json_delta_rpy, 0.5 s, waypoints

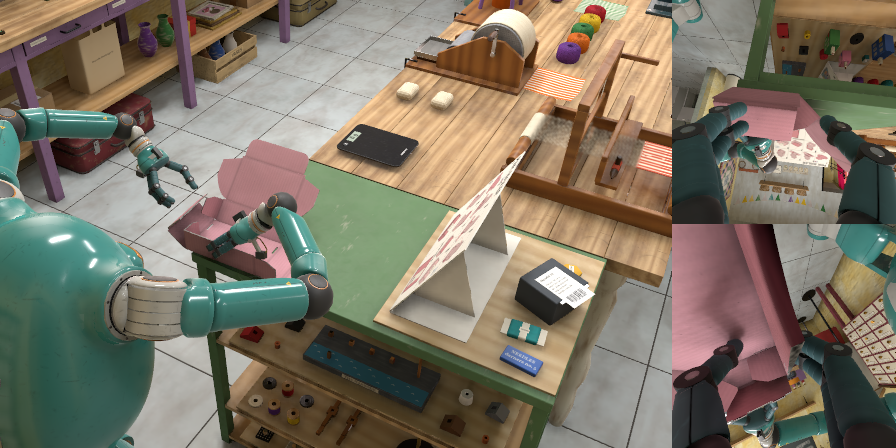R 435 2 889, -35 66 -67, -92 -13 36, 41, tips 0 -56 147, 12 0 140, -12 4 144. L 530 207 924, 0 -80 -60, 99 6 -8, 81, tips 0 49 145, 12 -48 146, -12 -48 147. Base. Camera -493 -967 2057, 65 42 -63, 56 -83 2

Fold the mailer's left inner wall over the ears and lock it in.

{"right": {"position": {"x": -2.8, "y": -5.1, "z": -16.6}, "rotation": {"roll": -1.9, "pitch": 3.7, "yaw": -0.5}, "grip": 0.21, "thumb": {"thumb_x": 0.0, "thumb_y": -2.5, "thumb_z": 1.1}, "index": {"index_x": 0.0, "index_y": -5.5, "index_z": -3.8}, "middle": {"middle_x": 0.0, "middle_y": -5.3, "middle_z": -2.8}}, "left": {"position": {"x": 1.8, "y": 3.4, "z": -5.1}, "rotation": {"roll": 0.5, "pitch": -3.5, "yaw": -1.1}, "thumb": {"thumb_x": 0.0, "thumb_y": -0.1, "thumb_z": 0.5}, "index": {"index_x": 0.0, "index_y": -0.3, "index_z": 0.0}, "middle": {"middle_x": 0.0, "middle_y": -0.3, "middle_z": 0.0}}, "base": {"forward": -0.1, "left": 0.0, "turn_left": 0.0}}
